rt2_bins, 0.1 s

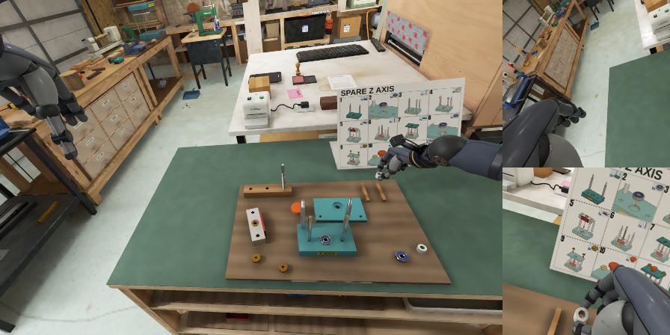R 536 -459 92, 24 29 -93, 78 -63 0, 7, tips 15 31 124, 16 62 125, 7 44 68, -10 41 61, -21 40 55. L 584 221 497, 0 0 -100, -100 0 0, 96, tips 15 12 123, 21 -106 124, 4 -106 125, -13 -107 122, -28 -104 102. Base. Camera 188 97 646, 72 -26 -64, -44 -89 -13

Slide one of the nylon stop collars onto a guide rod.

0 126 139 142 128 128 120 255 128 128 128 128 127 128 128 128 127 128 128 128 128 128 128 128 128 128 128 128 128 0 128 128 128 128 128 128 128 128 128 128 128 128 128 128 128 128 128 128
